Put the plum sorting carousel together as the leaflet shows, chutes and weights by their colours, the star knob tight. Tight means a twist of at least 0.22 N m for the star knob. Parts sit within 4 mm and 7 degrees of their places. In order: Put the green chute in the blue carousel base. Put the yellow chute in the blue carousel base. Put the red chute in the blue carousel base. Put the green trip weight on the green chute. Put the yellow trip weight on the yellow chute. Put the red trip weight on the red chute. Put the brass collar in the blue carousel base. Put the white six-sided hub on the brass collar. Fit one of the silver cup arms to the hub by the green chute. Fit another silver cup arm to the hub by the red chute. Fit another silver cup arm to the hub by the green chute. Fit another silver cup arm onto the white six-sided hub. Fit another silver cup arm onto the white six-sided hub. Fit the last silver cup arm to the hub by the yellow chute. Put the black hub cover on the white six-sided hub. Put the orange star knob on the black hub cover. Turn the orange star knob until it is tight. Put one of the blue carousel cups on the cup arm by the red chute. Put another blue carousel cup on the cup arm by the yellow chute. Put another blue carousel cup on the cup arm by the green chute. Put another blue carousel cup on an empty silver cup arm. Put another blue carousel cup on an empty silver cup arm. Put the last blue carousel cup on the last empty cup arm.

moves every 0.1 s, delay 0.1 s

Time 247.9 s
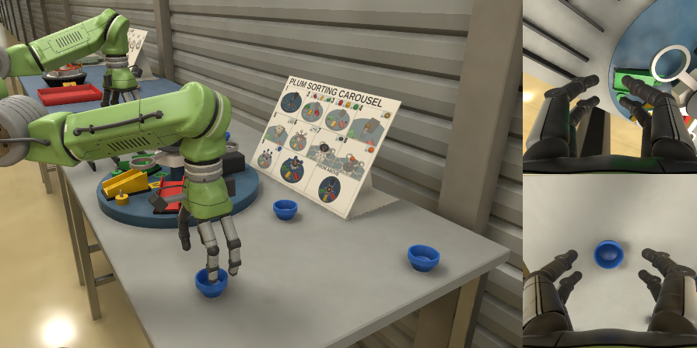C522 R476602407500600500447500585091t519446647i518554646m482554646r482446646e400547413 L400580548500600500589500455031t519524647i518477646m482476647r482523647e336533508

hold
hold
R501507500t500503500i500498500m500499500r500501500
R502515500t500508500i500493500m500493500r500507500
R501522500t500513500i500487500m500488500r500512500
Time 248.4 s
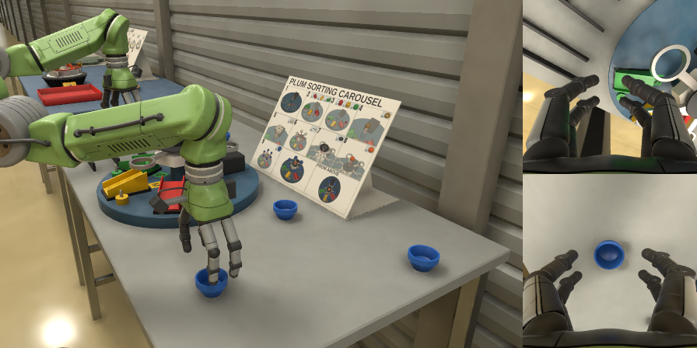C522 R477605407500600500447500585086t519449647i518552646m482552646r482448646e400547413 L400580548500600500589500455031t519524647i518477646m482476647r482523647e336533508

R499523500t500510500i500487500m500488500r500512500
R499517500i500488500m500488500r500512500
R498509499t500503500i500488500m500488500r500512500
R499503499t500503500i500488500m500488500r500512500
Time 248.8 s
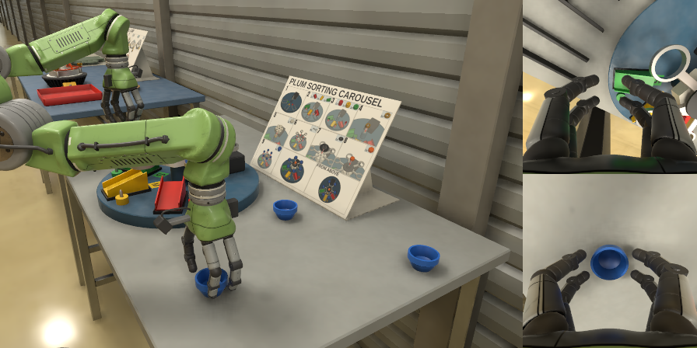C522 R477612407500600500447500585061t519459647i518537646m482537646r482462646e400548413 L400580548500600500589500455031t519524647i518477646m482476647r482523647e336533508

Rt500507500i500494500m500490500r500511500
Rt500512500i500495500m500495500r500505500
R499498501t500501500i500498500
R499495500t500501500i500493499m500494499r500506499
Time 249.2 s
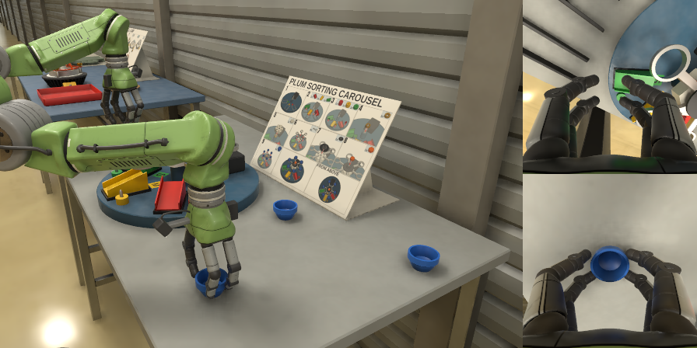C522 R477612407500600500447500585045t519469647i518530646m482529647r482470647e400549413 L400580548500600500589500455031t519524647i518477646m482476647r482523647e336533508

R499490500t500503498i500487497m500488497r500512497
R499482500t500509497i500483495m500483495r500517495
R499477500t500508498
R499477500i500486496m500487496
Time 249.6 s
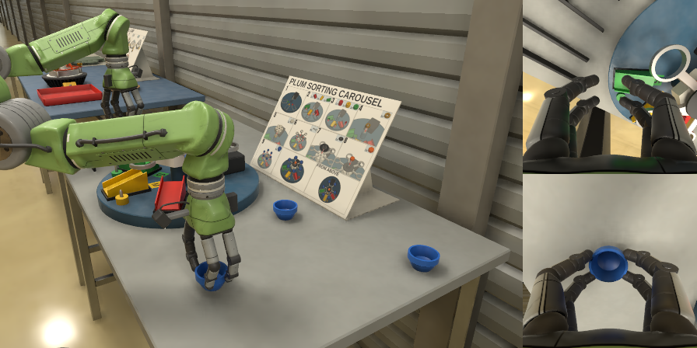C522 R477606407500600500447500585040t519470645i518526646m482525646r482471646e400548413 L400580548500600500589500455031t519524647i518477646m482476647r482523647e336533508

R499481500r500517495
R499489500
hold
R499499500
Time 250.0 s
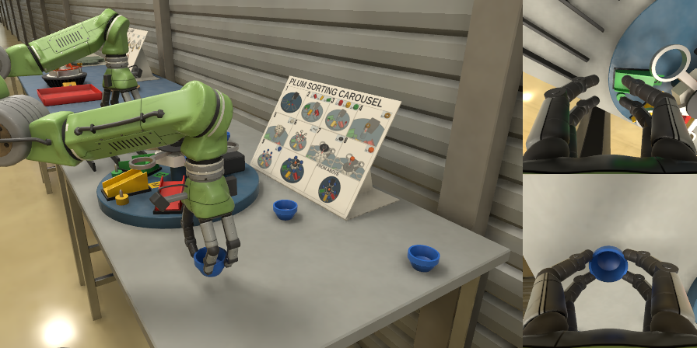C522 R477601407500600500447500585040t519470645i518526646m482525645r482471646e400547413 L400580548500600500589500455031t519524647i518477646m482476647r482523647e336533508

hold
R498498501
R496497507500499500500
R493494516500497500500
R487490530500495500500
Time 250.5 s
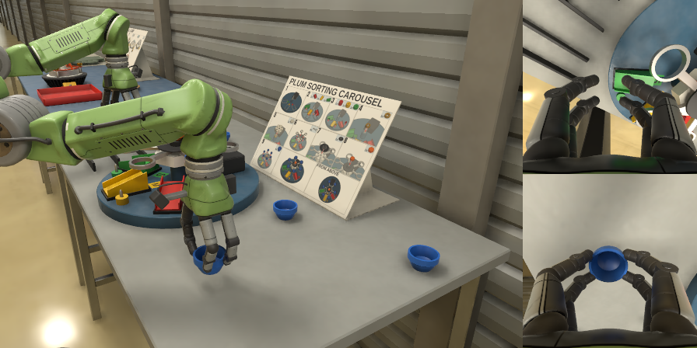C522 R476600410500600500445500584040t519470645i518526646m482525645r482471646e399547413 L400580548500600500589500455031t519524647i518477646m482476647r482523647e336533508

R481486543500493500500
R476482551500491500500
R473481555500490500500
R471481556501490501500
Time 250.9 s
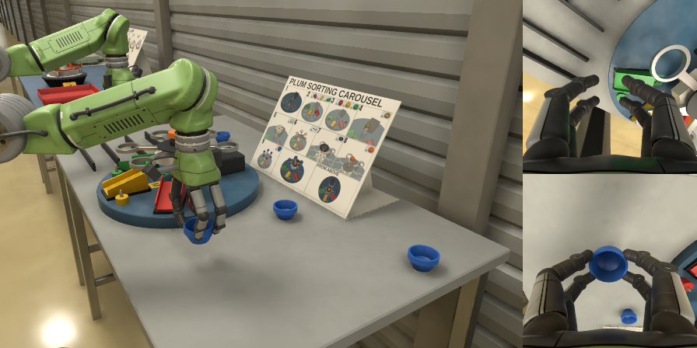C522 R467594430501600499436501577040t519470645i518526646m482525645r482471646e392547418 L400580548500600500589500455031t519524647i518477646m482476647r482523647e336533508

R469481555501490501500
R468482553501490501500
R467482554501490501500
R466481553501490501500
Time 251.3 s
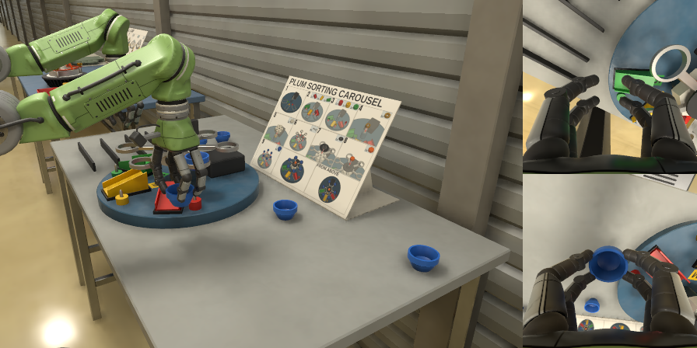C522 R454586452500600499426501567040t519470645i518526646m482525645r482471646e387545421 L400580548500600500589500455031t519524647i518477646m482476647r482523647e336533508

R465481552501490500500
R463483551501490500500
R462484551500490501500
R462489547500491501500
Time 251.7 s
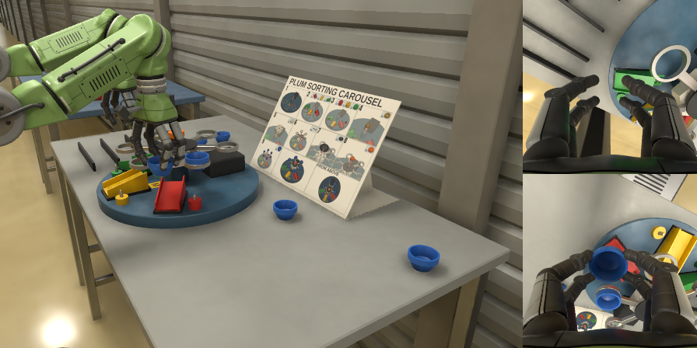C522 R439579474501600499417501556040t519470645i518526646m482525645r482471646e385542425 L400580548500600500589500455031t519524647i518477646m482476647r482523647e336533508

R464494543501491501500
R472498532501493501500
R482499520501496501500
R491499509
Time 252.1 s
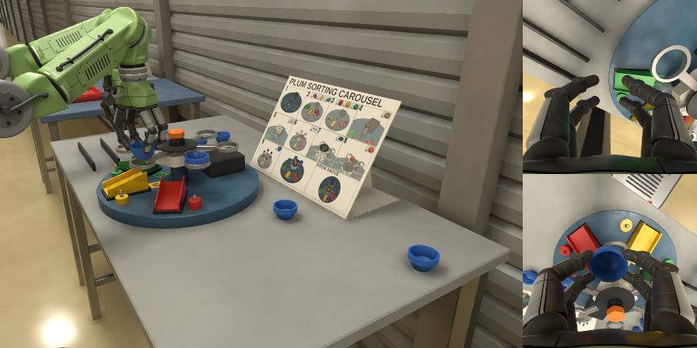C522 R428578488501600499412501547040t519470645i518526646m482525645r482471646e385541430 L400580548500600500589500455031t519524647i518477646m482476647r482523647e336533508

hold
hold
hold
R500500499
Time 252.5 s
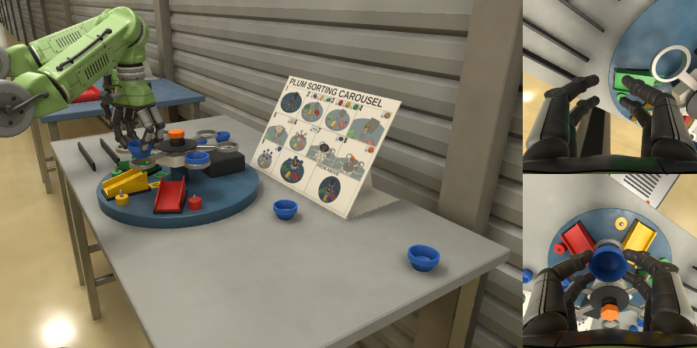C522 R427578488500600500412500547040t519470645i518526646m482525645r482471646e385542430 L400580548500600500589500455031t519524647i518477646m482476647r482523647e336533508

hold
hold
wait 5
R500504498
R500509498
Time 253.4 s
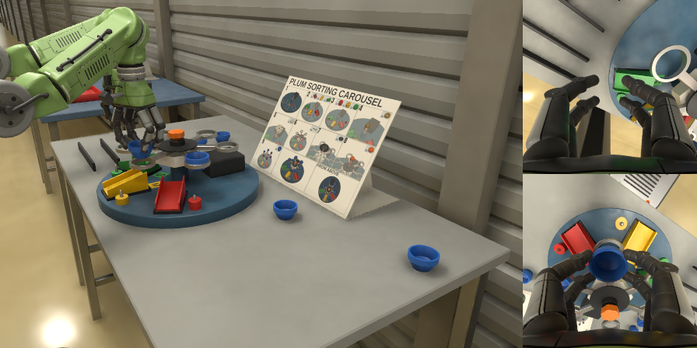C522 R427578488500600500412500547040t519470645i518526646m482525645r482471646e385542430 L400580548500600500589500455031t519524647i518477646m482476647r482523647e336533508

R500513498
R500515499
R499514499
R499511500
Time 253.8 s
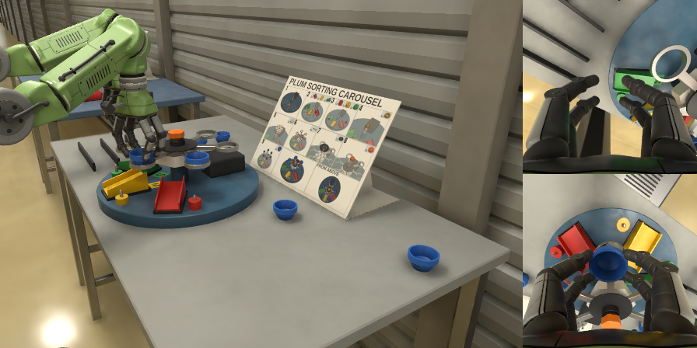C522 R428584488500600500412500547040t519470645i518526646m482525645r482471646e384546429 L400580548500600500589500455031t519524647i518477646m482476647r482523647e336533508

hold
Rt499505499
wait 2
Rt500503500i500493499m500494499r500509498
Rt501500500i500499500m500499500r500501500
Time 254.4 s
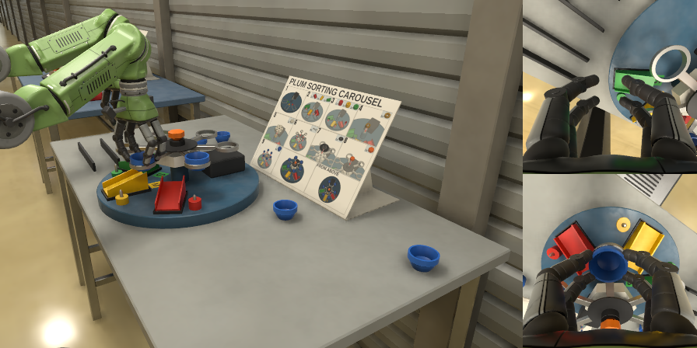C522 R428586488500600500412500547040t519469646i518526645m482525645r482471646e384546429 L400580548500600500589500455031t519524647i518477646m482476647r482523647e336533508

Rt500499500i500501500m500501500r500499500
Rt500498500i500502500m500502500r500499500
Rt500498500i500502500m500502500r500498500
Rt500497500i500503500m500503500r500498500
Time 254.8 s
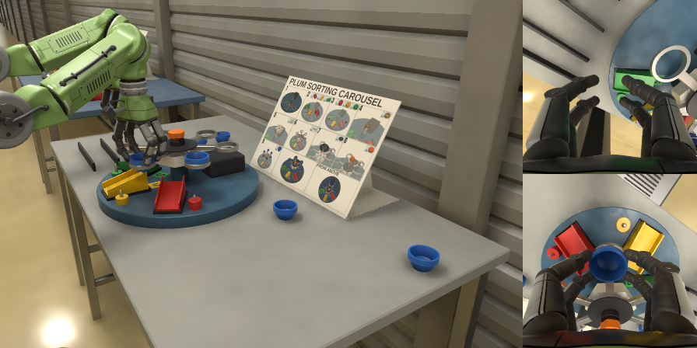C522 R428586488500600500412500547044t519467646i518528646m482526645r482468647e384546429 L400580548500600500589500455031t519524647i518477646m482476647r482523647e336533508

Rt500491500i500512500m500514501r500491500
Ri500515500m500518501r500491500
Rt499495501i500511501
Ri500504501m500505501
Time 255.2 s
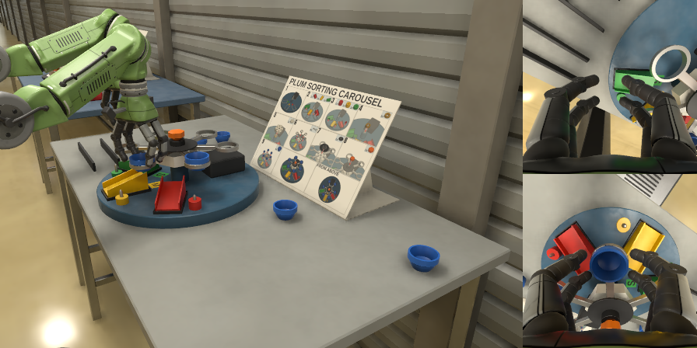C522 R428586488500600500412500547065t519459646i518541646m482542646r482460647e384546429 L400580548500600500589500455031t519524647i518477646m482476647r482523647e336533508

R500498499
R500492498m500498500
R502485496
R510481489
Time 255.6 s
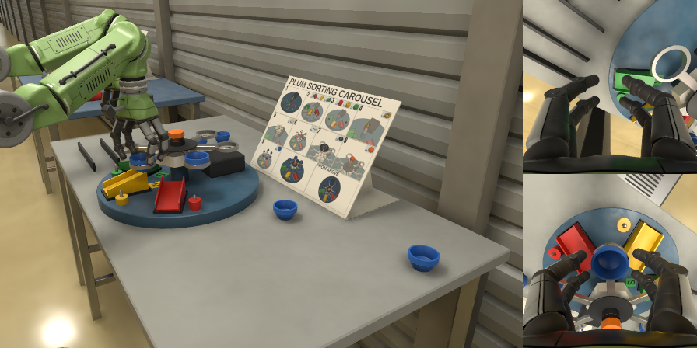C522 R428583488500600500412500547065t518459647i518541647m482541647r482459647e384545429 L400580548500600500589500455031t519524647i518477646m482476647r482523647e336533508

R520480480
R531481469
R538484462
R539487461
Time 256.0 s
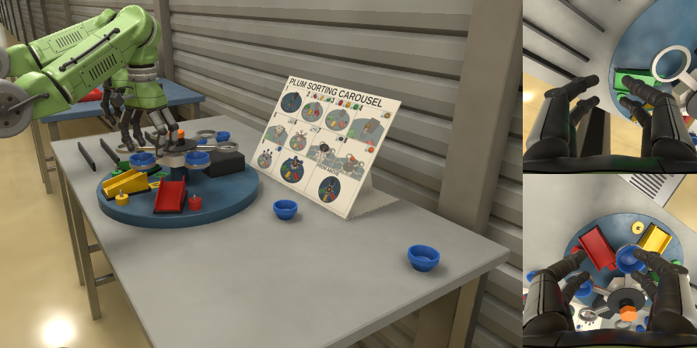C522 R440575477500600501412499547065t518459647i518541647m482541646r482459647e387540427 L400580548500600500589500455031t519524647i518477646m482476647r482523647e336533508

R536488464
R526490474
R516493483
R507497492
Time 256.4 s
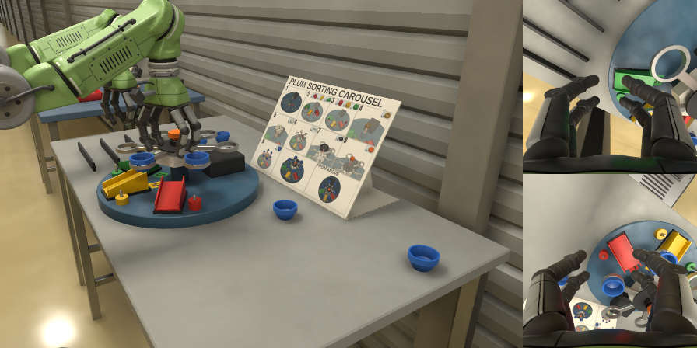C522 R452572465499600500412499547065t518459647i518541647m482541646r482459647e391536426 L400580548500600500589500455031t519524647i518477646m482476647r482523647e336533508

hold
hold
hold
hold
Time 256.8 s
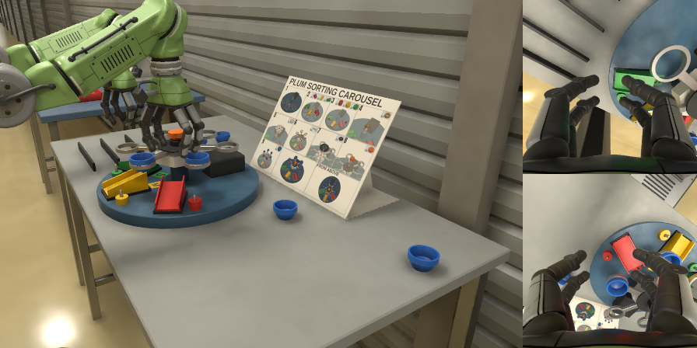C522 R452571465500600500412500547065t518459647i518541647m482541646r482459647e391536426 L400580548500600500589500455031t519524647i518477646m482476647r482523647e336533508

R499499499
B507503500
B520509500
B533515499
B542519499
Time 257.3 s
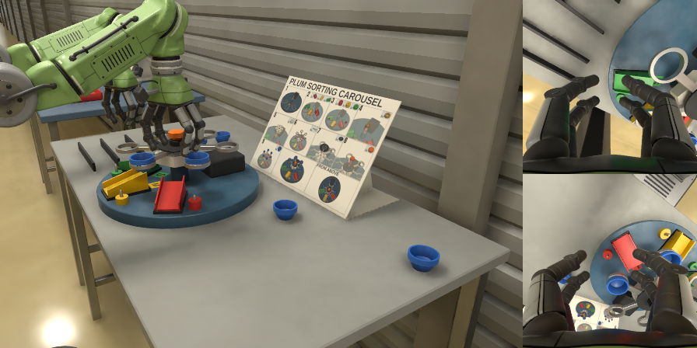C522 R454571467500600501412500547065t518459647i518541647m482541646r482459647e395536432 L402579551500600501589500455031t519524647i518477646m482476647r482523647e341533514

B546521499
B545520499
B537517499
B525511500
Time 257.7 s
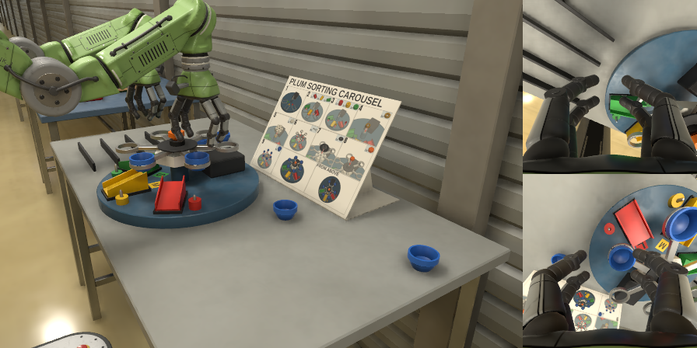C522 R467572487500600499412500548065t518459647i518541647m482541646r482459647e406536448 L415581570500600499589500454031t519524647i518477646m482476647r482523647e352533530

B511505500
hold
hold
hold
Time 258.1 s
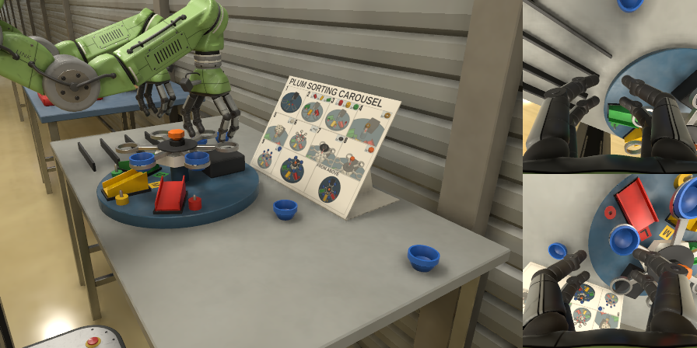C522 R468571489500600500412500548065t518459647i518541647m482541646r482459647e407536450 L417580573500600500589500454031t519524647i518477646m482476647r482523647e352533533

hold
hold
hold
hold
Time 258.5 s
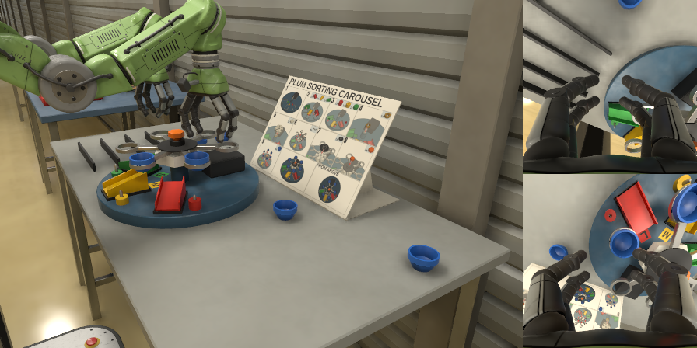C522 R469571490500600500412500548065t518459647i518541647m482541646r482459647e408536451 L418580573500600500589500454031t519524647i518477646m482476647r482523647e353533533

hold
hold
hold
L505504505500499500500t500505500i500494500m500495500r500505500
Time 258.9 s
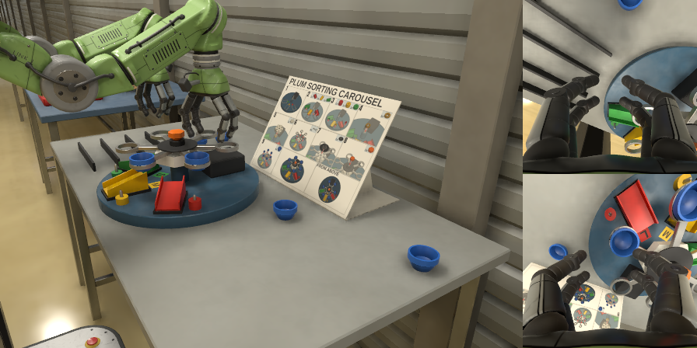C522 R469571489500600500412500548065t518459647i518541647m482541646r482459647e408536451 L417580573500600500589500454031t519524647i518477646m482476647r482523647e353533533

L511509513500498500500t500510500i500489500m500489500r500511500
L520516524500497500500t500515500i500484500m500485500r500516500
L528522533500495500500t500517500i500482500m500482500r500518500
L533526539500494499500t500518500i500481500m500481500r500519500
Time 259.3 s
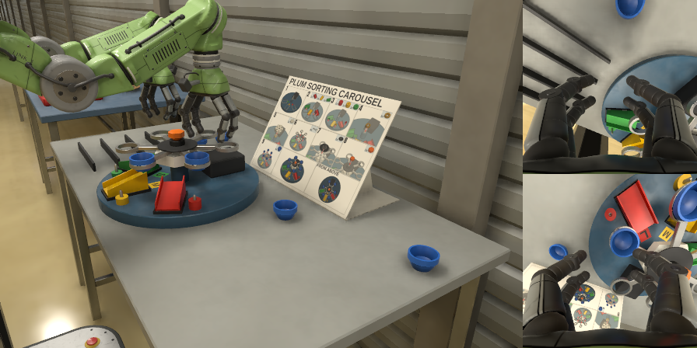C522 R469571489500600500412500548065t518459647i518541647m482541646r482459647e408536451 L423585580499600500590500457055t519536647i518465647m482465647r482535647e362534540

L535527541501493499500t500515500i500484500m500484500r500516500
L535527541501494499500
L532525538501494498500t500504499m500495499
L524518528502495498500
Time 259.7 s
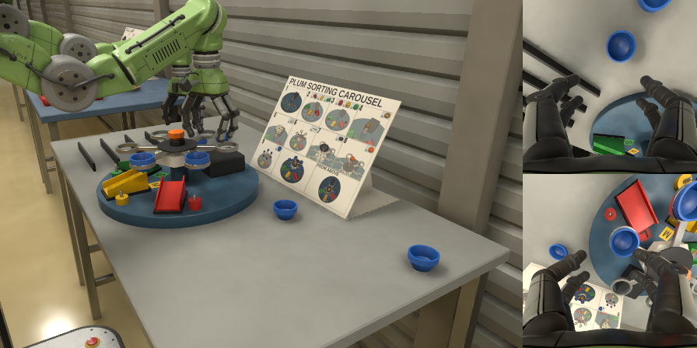C522 R469571489500600500412500548065t518459647i518541647m482541646r482459647e408536451 L438597597498600499594501466090t519553647i518447647m482447647r482553647e378531553

L515511517502497498500
L506504507
hold
hold
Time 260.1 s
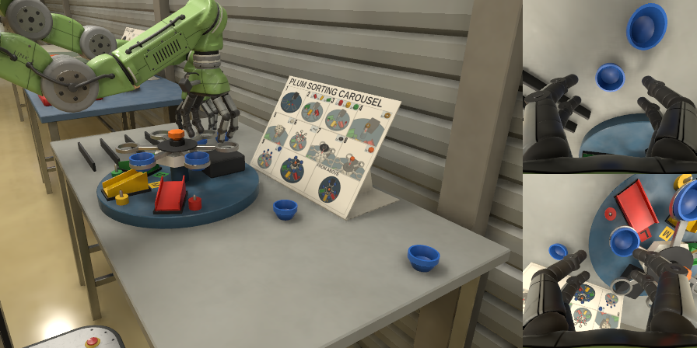C522 R469571490500600500412500548065t518459647i518541647m482541646r482459647e407536451 L444601604499600500595500469091t519554646i518446647m482446646r482554647e382529557

hold
hold
hold
hold
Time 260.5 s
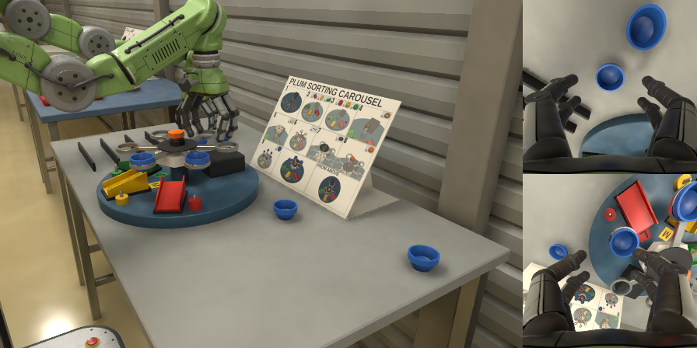C522 R469571489500600500412500548065t518459647i518541647m482541646r482459647e408536451 L443601603500600500595500469091t519554646i518446647m482446646r482554647e382529557

L499499500
L500499500
hold
L500499499
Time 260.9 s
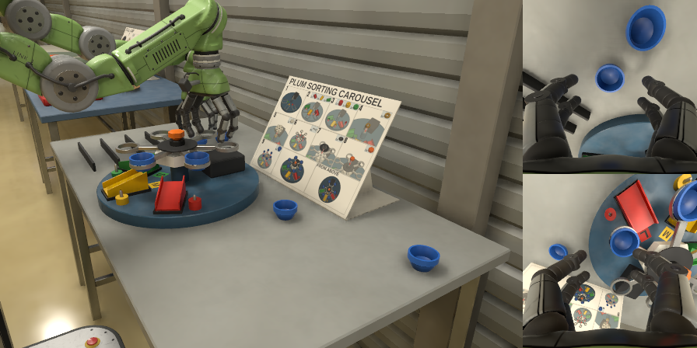C522 R469571489500600500412500548065t518459647i518541647m482541646r482459647e408536451 L444601604500600500595500469091t519554646i518446647m482446646r482554647e382529557

hold
hold
L499507500t500494500i500503500m500503500r500498500
L499516501t500488500i500508500m500509500r500493500
L499523500t500486500i500512500m500513500r500489500
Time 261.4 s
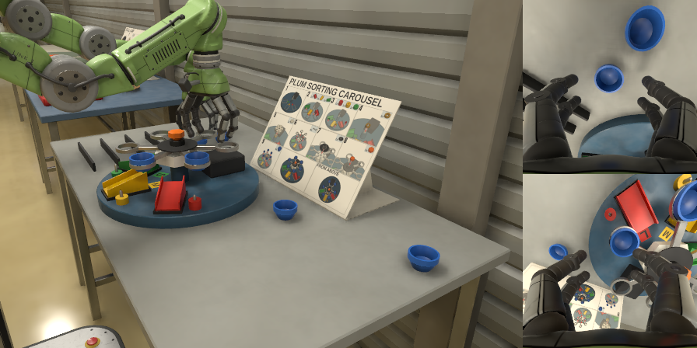C522 R469571489500600500412500548065t518459647i518541647m482541646r482459647e408536451 L444603604500600500595500469087t519551646i518448647m482447646r482553647e383529558

L500523500t500492500i500512500m500513500r500489500
L499517499i500512500m500512500r500489500
L499509499t500499500i500512500m500512500r500488500
L499503499t500496500i500512500m500512500r500488500
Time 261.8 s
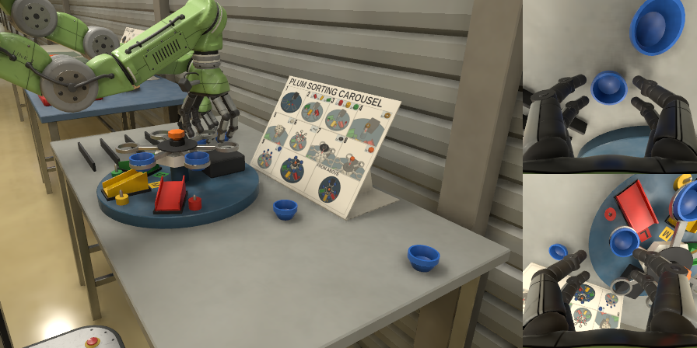C522 R469571490500600500412500548065t518459647i518541647m482541646r482459647e408536451 L444612604500600500595500469062t519540646i518462647m482462646r482540647e384529559

L499500499t500491500i500505500m500505500r500489500
Lt500488500i500505500m500505500r500494500
Lt499500500i500502500m500502500r500498499
L499495500t500500499i500508499m500508499r500493498
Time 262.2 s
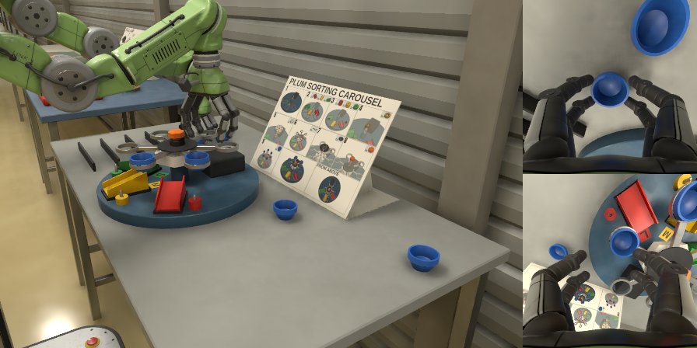C522 R469571489500600500412500548065t518459647i518541647m482541646r482459647e408536451 L444612604500600500595500469045t519530646i518469647m482470647r482530647e384529558

L499489500t500497498i500514496m500514496r500486496
L499481499t500491498i500517495m500517495r500482495
L499477499
L499477499
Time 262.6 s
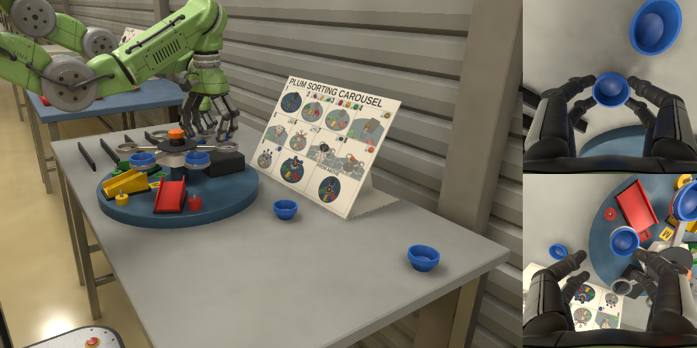C522 R469571489500600500412500548065t518459647i518541647m482541646r482459647e408536451 L444607604500600500595500469042t518531646i518473646m482473646r482531647e383529557

L499481499
L499489499
hold
hold
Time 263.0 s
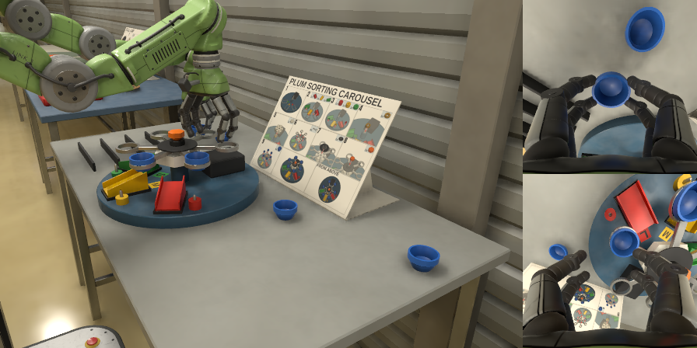C522 R469571489500600500412500548065t518459647i518541647m482541646r482459647e408536451 L444601604500600500595500469042t518531646i518473646m482473646r482531647e382529557

hold
L497496493500497500500
L495491485500494500500
L490484471500489500500
